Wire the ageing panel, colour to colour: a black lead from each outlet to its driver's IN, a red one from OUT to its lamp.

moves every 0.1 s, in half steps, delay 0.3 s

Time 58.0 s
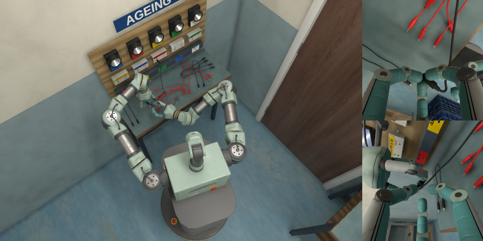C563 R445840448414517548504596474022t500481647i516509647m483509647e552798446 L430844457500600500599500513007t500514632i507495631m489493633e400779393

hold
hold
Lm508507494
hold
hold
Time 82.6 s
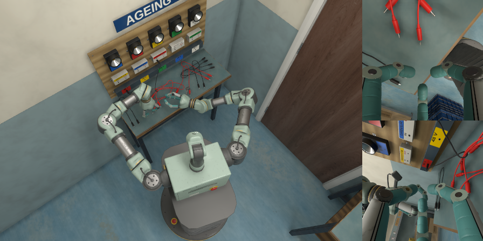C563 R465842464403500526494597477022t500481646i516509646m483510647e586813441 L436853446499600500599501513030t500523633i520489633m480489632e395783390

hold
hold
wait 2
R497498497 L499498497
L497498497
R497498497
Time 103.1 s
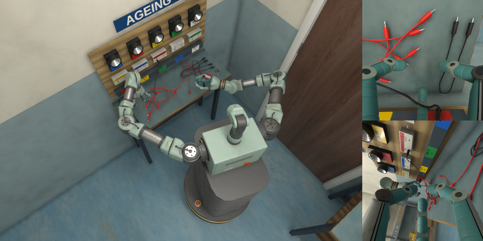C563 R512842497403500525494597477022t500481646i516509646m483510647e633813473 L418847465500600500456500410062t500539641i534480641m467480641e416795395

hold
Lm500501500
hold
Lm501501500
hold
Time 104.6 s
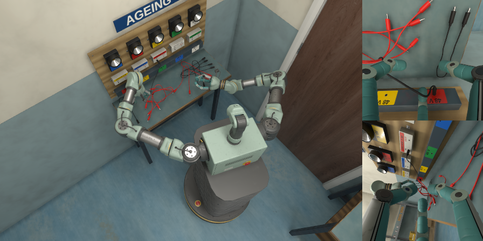C563 R512842497403500525494597477022t500481646i516509646m483510647e633813473 L417841466485597520456511411062t500539641i534480641m466480641e413796386

L504478499536500524500
L506468495522500515500m499500500
L506456495512500508500
L506452494
L506456494
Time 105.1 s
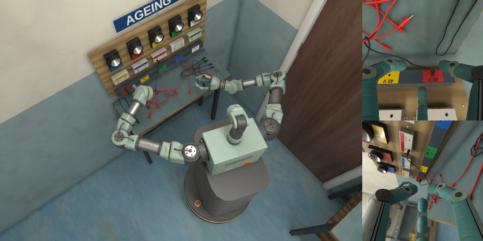C563 R512842497403500525494597477022t500481646i516509646m483510647e633813473 L417837467465581548451528417061t500539641i534480641m467481641e409800375

L504466493
hold
hold
L503496499
hold
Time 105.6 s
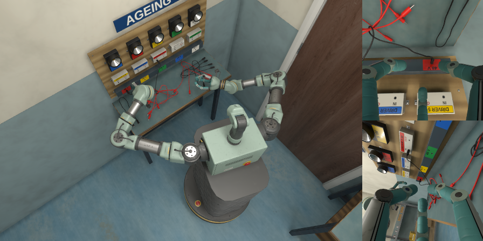C563 R512842497403500525494597477022t500481646i516509646m483510647e633813473 L418829466464579550451529418062t500539641i534480641m466481641e409798374

hold
hold
R493496487504502499500 L504500495493508502500t500498498i496502495m503502495
R484496476509506497500 L506504489486518506500t500491494i490506492m510506492
R466496454521512494500 L510514480472536510500t500489492i490506492m510506492
R450496434531518489500 L515522473460554513500i491505496m509505496e502482501
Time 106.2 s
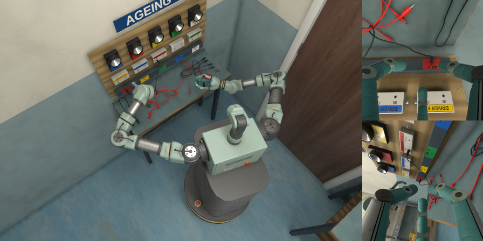C563 R512842497403500525494597477022t500481646i516509646m483510647e633813473 L418829466464579549451529418062t500539641i534480641m466481641e409797374

R433498414541522483500 L519532466447574515500t500496497m506503498
R424500403544526480500 L523540461441590515500t500498500i496502500
R425502405544526480500e358512518 L523546459440600511500t500497500
R435502414541526482500e362528507 L523550461441604507500t500506501i498501499m502501499
R453500435532520485500 L521552467445608502500t500497500i500501500m501500500
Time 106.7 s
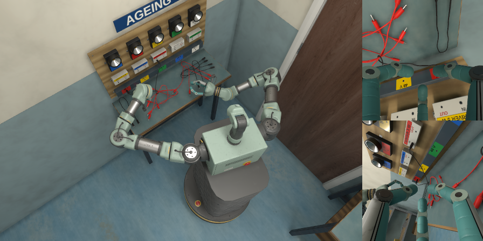C563 R501842483407500537501600500022t500481646i516509646m483510647e617810477 L421835460474589537419501441034t500527633i521488633m479488633e409794374

R471498453522514490500 L522554471451608497500
R486496477 L519552474458602493500
L515548478466590489500
R501496498502500501500 L512536483474570490500
R503496499 L510524488482548492500
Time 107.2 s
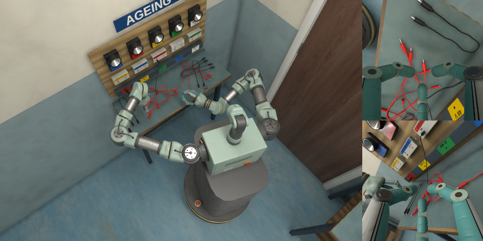C563 R491842471413501548512597521022t500481646i516509646m483510647e597815478 L425846453491599514401490510030t500524633i520489633m480488632e410793377

L506510494490526497500
hold
L503498497
hold
hold
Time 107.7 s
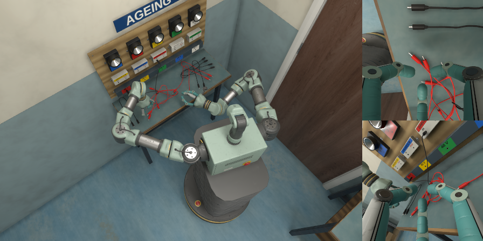C563 R490842470413500549512597522022t500481646i516509646m483510647e595816478 L427853450500600499414500551030t500523633i520489633m480488632e411793381

hold
hold
R504498501
L503496499
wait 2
B500501500
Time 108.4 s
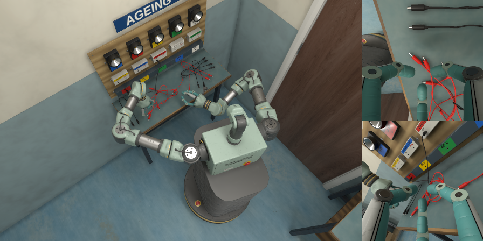C563 R490842470413500549512597522022t500481646i516509646m483510647e595816478 L427853449500600500414500551030t500523633i520489633m480488632e411793381

B497509500
R503496499 B492524501
B488538501
B486543501
B488538501
B492525501
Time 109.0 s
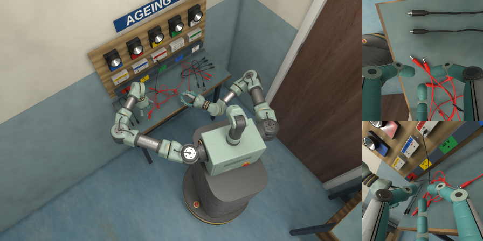C563 R485842467413500549511597521022t500481646i516509646m483510647e589816473 L422853445499600499414500551030t500523633i520489633m480488632e404793376

hold
hold
hold
hold
hold
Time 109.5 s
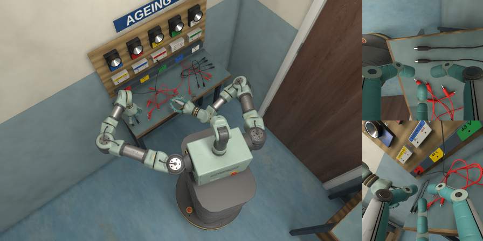C563 R474842459413500549512597522022t500481646i516509646m483510647e580816466 L411853438500600500414500551030t500523633i520489633m480488632e395793370

hold
hold
hold
hold
hold
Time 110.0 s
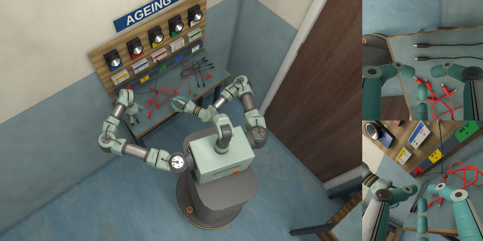C563 R474842459412500548512597522022t500481646i516509646m483510647e579816467 L410853437500600500414500551030t500523633i520489633m480488632e395793369

hold
hold
L503508497
L505522497
L506546494
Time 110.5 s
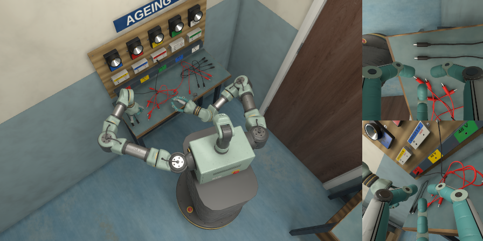C563 R474842459413500548512597522022t500481646i516509646m483510647e579816467 L411853438500600500414500551030t500523633i520489633m480488632e395793369

L505564491500498500500
L506576489
L505576491
L504564493502498501500
L503552497
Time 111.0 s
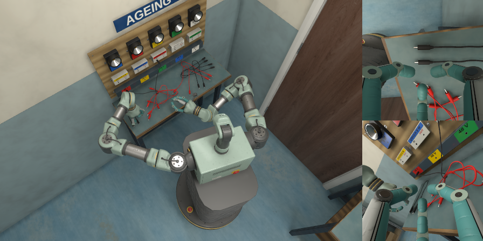C563 R474842459413500548512597522022t500481646i516509646m483510647e579816467 L411864437500600499413500550030t500523633i520489633m480488632e395798369

L503536497
L503524499t500496500i496502500m503502500
L503512499t500495500i495502500m504503500
L503506499i495502500m504503500
L503502499t500496500i495502500m504503500
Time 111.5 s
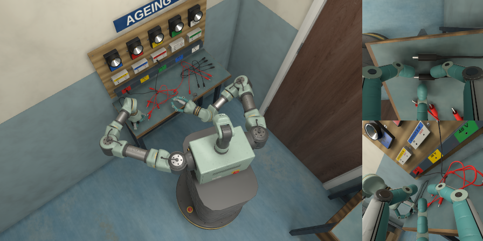C563 R474842459413500548512597522022t500481646i516509646m483510647e579816467 L412875436500600500413500549028t500522633i519489633m481488632e394804368

Lt500496500i496503500m504502500
L503500499t500496500i496503500m504502500
Lt500501500i496503500m500501500
Li495502500m499500500
Lt500499499i498500499m503502499
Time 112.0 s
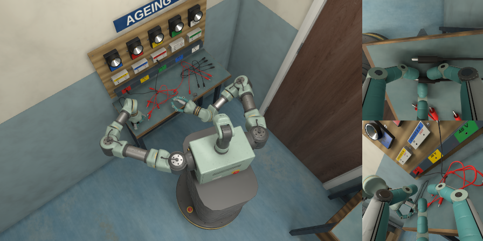C563 R474842459413500548512597522022t500481646i516509646m483510647e579816467 L412876436500600500413500549015t500516633i513493633m486492633e394804369

Lt500495498i496502497m506503497
Lt500493497i494503495m509505495
Lt500495497
Lt500497498
Li494501497m507504496
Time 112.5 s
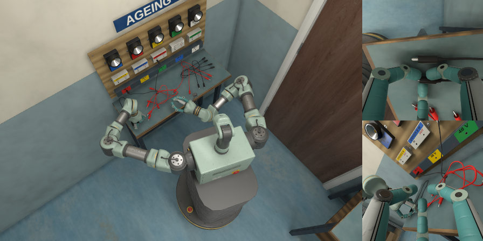C563 R474842459413500548512597522022t500481646i516509646m483510647e579816467 L412876436500600500413500549011t500514632i510496632m487493632e394804369

R500498500495500503500 L501492498i494500497
R499498504487500507500 L503482499500502500500
R493498508472500514500 L506464502500508500500m508504495
R490496512459500523500 L513446506500520500500
R488496513451500529500 L526430517500540500500i494499497
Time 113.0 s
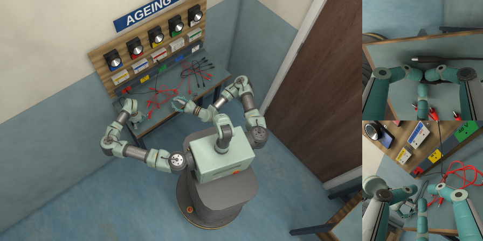C563 R474842459412500548511598519022t500481646i516509646m483510647e580816467 L412876436500600500413500550010t500513631i510496631m487493632e394804368

R487496515449500530500 L541424523500564500500
R490498512459500525500 L557422531500588500500
R493498508469500518500 L570424532499606502500
R497498503 L580426531500616500500
R500496500492498504500 L585430531500620500500
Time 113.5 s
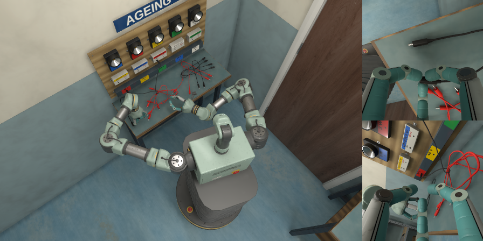C563 R471842462413500548493599487022t500481646i516509646m483510647e582823465 L417863440500600500434500575010t500513631i509496631m487493632e396797373

L587438531500620500500i494499497
L587446536500620500500
L586460548500620500500
L582470559500620500500
L577482575500622500500t500499499i494499497
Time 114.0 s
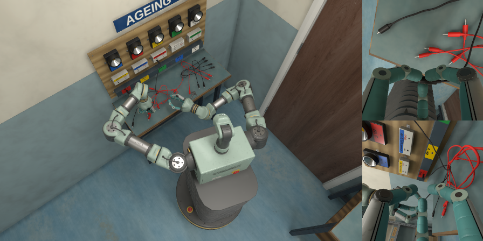C563 R470842463412500548489597479022t500481646i516509646m483510647e583825465 L433850446500600500506500600010t500513631i509496631m487493632e401788382

L570486585500620500500m509504494
L560488588500612500500
L548490586502600501500
L535492568503576499500
L522494549503554499500i494498497
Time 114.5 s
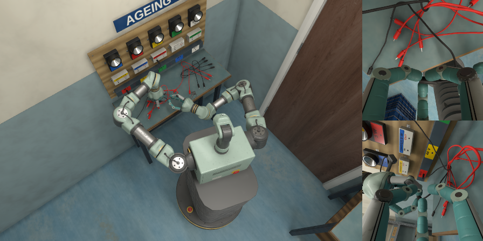C563 R470842463412500548489597479022t500481646i516509646m483510647e583825465 L450845463500600499586501551010t500513631i509496631m487493632e416780402

L511496524500528500500
Lt500499500
R501498498 L502496501502504501500
hold
hold
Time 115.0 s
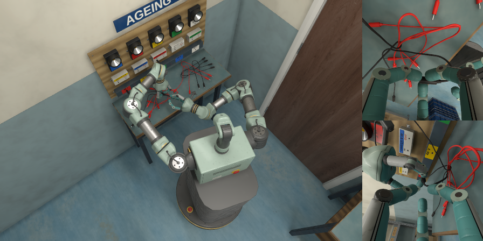C563 R470842463412500548489597479022t500481646i516509646m483510647e583825465 L455844474500600499599500515010t500513631i509495631m487493632e425779410

hold
hold
Li494498498
R501496496
hold
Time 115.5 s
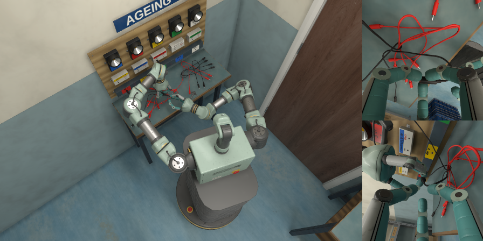C563 R470842463412500548489597479022t500481646i516509646m483510647e583825465 L455844474500600501599500514010t500513631i509495631m487493632e424779410

Lm510504493
R501498498
hold
R501498498
R497498501e494496500
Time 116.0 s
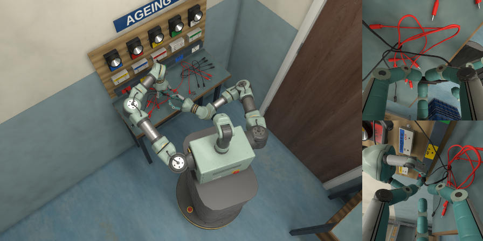C563 R470842463412500548489597479022t500481646i516509646m483510647e582825465 L455844474500600501599500514010t500513631i509495631m487493632e424779410

R489498507497500503500e491494501
R478498518494498505500
R466498527489498507500
R461496532490498505500
R460496527492498504500
R464496520t500505500i496498500m505497500
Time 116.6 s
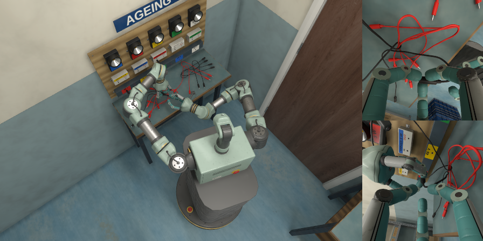C563 R468843465412500547487597477022t500481646i517509646m483510647e580824465 L455844474500600501599500514010t500513631i510495632m487492632e424779410

R473496512
R482496509t500505500m505497499
Rt500505500i496498500m505497499
Rt500499500i495498500m505497500 Li493499496
R501496498i495497500m501500500
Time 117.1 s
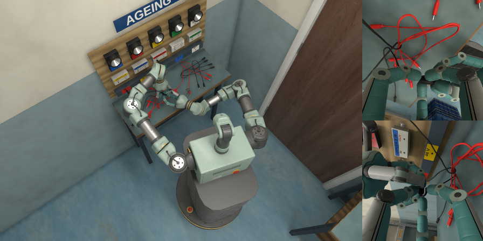C563 R460843470411500546486595473015t500485647i514508647m487507647e576823465 L455844474500600501599500514010t500513631i510495632m488492632e424779409

Ri495497500m500500499
Ri494497499 Li493499497
Ri493496499
Ri492496498
Ri494497498
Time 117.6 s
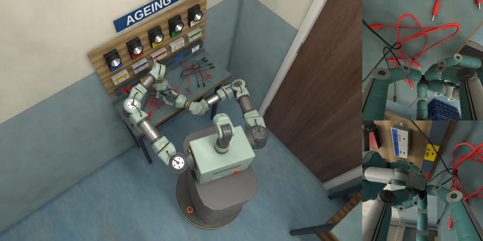C563 R460843470411500546486595473012t500485647i512506648m489506647e575823465 L455844474500600501599500514010t500513631i510495631m487492632e424779409

Rt500504498i492496495m504498498
Rt500507497i488494493m508495496
Rt500510496i485492491m511494494
Li496499498m505503496
R501496498 Li499500500m501500500
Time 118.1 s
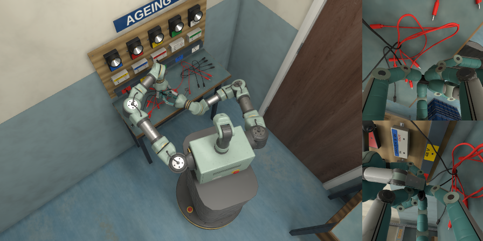C563 R460843470411500546486595473010t500485646i510505648m489506646e575823465 L455844474500600501599500514010t500512631i510495632m487491632e424779409

Lt500502500i501499500m499499500
Lt500503500i503499500m499499500
Lt500505501i504498500m498499500
Lt500509501i508495500m495497499
Lt500511503m494497500
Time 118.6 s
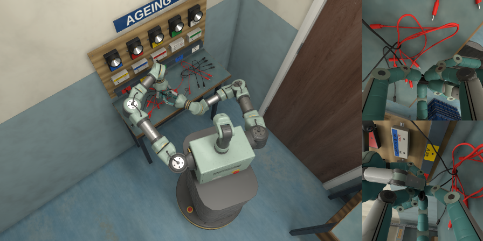C563 R460843470411500546486595473008t500486646i510505648m491507646e575823465 L455844474500600501599500514012t500512630i510494632m485490633e424779409

Lt500511503i505497501m495498500
Lt500508503m499501501
Rt500505498i491495495m507495497 Lt500505502
L501498498i501499500
Lt500501501
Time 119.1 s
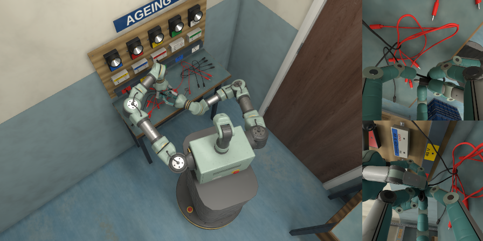C563 R459843470411500546486595473006t500487646i507504647m490507646e575823465 L455844474500600501599500514030t500524632i518489632m479487632e424779410

L498496499
L493494502t500499500
L489484503t500498500
L485470502t500497500
L489454494500496500500t500497500
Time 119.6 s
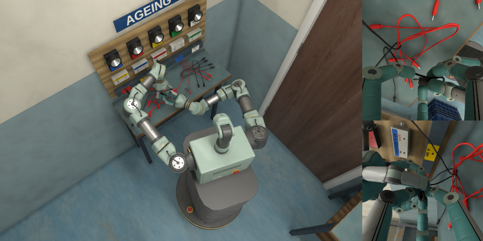C563 R459843470411500546486595473007t500486646i508505647m490506646e575823465 L455844474500600501599500514032t500527633i519488632m480489633e424779409

L498442480498490499500t500498499
L504446461498474499500t500498499
L502464442500450500500
L491488428499424502500
L478510422500402500500
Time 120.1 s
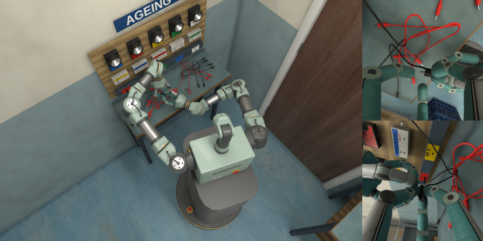C563 R459842470411500546486595473007t500486646i508504647m490506646e575823465 L452838474500600500599500516030t500524633i520488632m480489633e424776408

R496498501500502500500 L468520423500390500500
R489500507503506499500 L459526431500386500500
R474504517508514494500 L452526441500384500500
R454510532514526488500 L444528453498384499500
R433516546518538483500e393508475 L437530466500382500500
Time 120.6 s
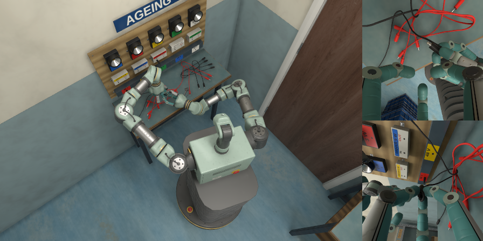C563 R459843471412500547486595473007t500486646i508504647m490506646e574823465 L448836458500600501570500571029t500523633i520488632m480489633e412776395

R416520560523548480500e368516459 L430532476500384500500
R410522566526550479500t500507497i489494494m509495495e356516444 L428536484500384500500
R413520569523546480500t500508496i488493493m510494494 L429538486500384500500
R425514565518536483500t500509496i487493493m511493494 L435542482500384500500
R442508559512526489500i487493492 L444540472500388500500
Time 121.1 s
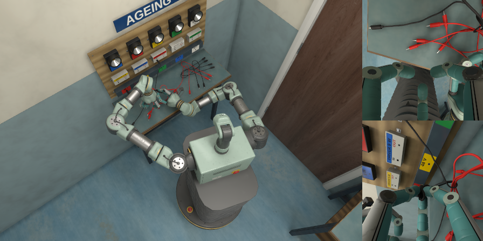C563 R449845479422501563490598485007t500486646i508504647m490506646e559825461 L437842450500600500500500600029t500523633i520488632m480489633e405782387

R458504546506514494500 L457534470500402500500
R475500532 L471526472499426502500
R488496519t500508497i489494494m509494495 L485516481499452502500
Rt500506497i491495495m507495496 L493506489499474502500
L500500494500490500500
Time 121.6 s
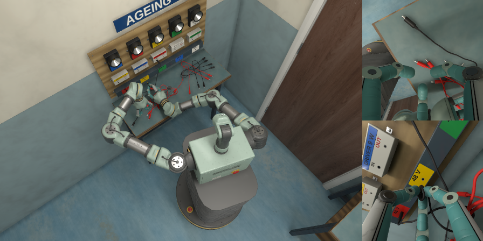C563 R433849493441500581500600500006t500486647i507504647m490506646e534827448 L422852445500600500422500563029t500523633i520488632m480489633e398792378

Rt500507497m508495496
hold
hold
Rt500508496i488494493m510494494
Rt500513493i482490488m516491490
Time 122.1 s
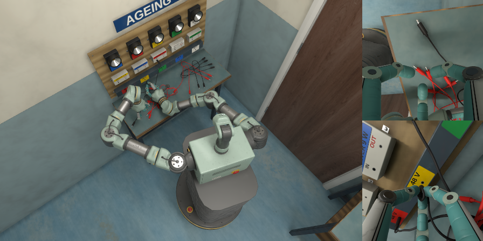C563 R432849495441500581500600500007t500486647i508504647m490506646e533826448 L420853443500600500413500550029t500523633i520488632m480489633e398793376

Rt500516492i479489486m519489488
hold
Ri480489486m518489488
hold
hold
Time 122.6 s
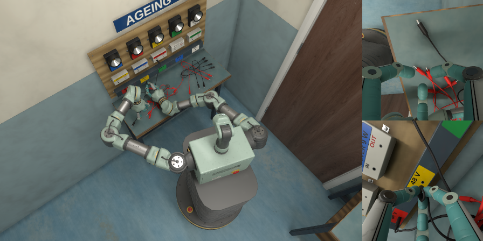C563 R431849495441500581500600500005t500487646i507504647m491506646e533826448 L420853443500600500413500550029t500523633i520488632m480489633e398793376

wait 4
R503498503
R500500508498500499500
R496500513
R493498515
R493498515
R493498515
R491498516
